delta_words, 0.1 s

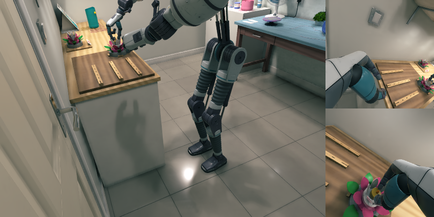R -386 455 1660, -1 100 0, -93 -1 -37, 7, tips 21 39 153, 23 79 155, 9 54 91. L -148 318 995, -10 57 82, 96 -14 22, 16, tips 22 -32 153, 23 -83 155, 9 -55 92. Base. Camera 1398, -4 56 83, 100 7 0

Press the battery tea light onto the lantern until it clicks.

R right 0 open 1t500499500i500500500m500500501 L right 0 tipaway 0 open 1t500500500i500500501m500500500 B500500500
